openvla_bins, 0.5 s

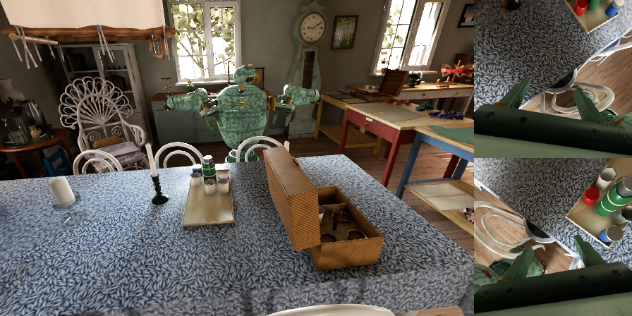R -126 -193 1383, 44 89 12, -58 38 -72, 76. L 270 -222 1402, -30 95 3, -76 -26 60, 80. Base. Camera 683, -3 -90 -44

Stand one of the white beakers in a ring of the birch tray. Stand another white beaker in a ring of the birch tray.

128 128 128 128 128 128 175 128 128 128 128 128 128 186 132 52 134
